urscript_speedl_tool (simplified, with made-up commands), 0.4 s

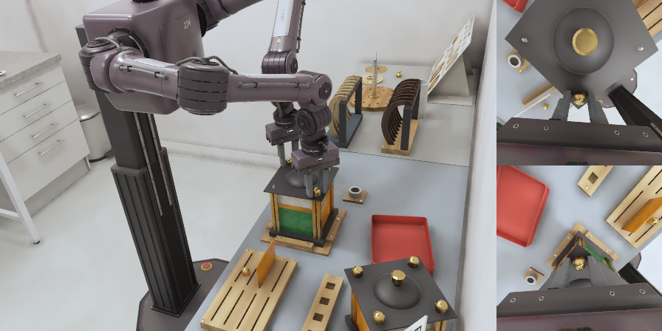R 102 694 966, 0 100 0, -94 0 -33, 29. L 43 693 1125, 0 100 0, -94 0 -33, 29. Base. Camera 882, -6 53 85, 99 11 0

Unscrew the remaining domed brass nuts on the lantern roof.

right: speedl(in_tool([0.001, -0.001, 0.000, 0.00, 0.00, 2.24]), a=5)
right: rq_move(189)
left: speedl(in_tool([-0.001, 0.000, 0.000, -0.01, 0.00, 2.23]), a=5)
left: rq_move(189)
set_base([0.000, 0.000, 0.000])
